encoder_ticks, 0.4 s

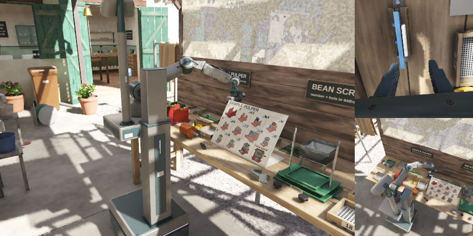R joints 95 63 -46 64 46 67 39, -229 -602 144, 0 -5 -100, -4 100 -5, 45. Torso joints 569. Base. Camera -1405 691 652, 79 -54 -31, -56 -83 0
3125,2764,1529,2778,2567,2810,2487,45,569,0,0,2048

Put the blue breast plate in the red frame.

3133,2771,1530,2764,2572,2811,2501,45,569,0,0,2048
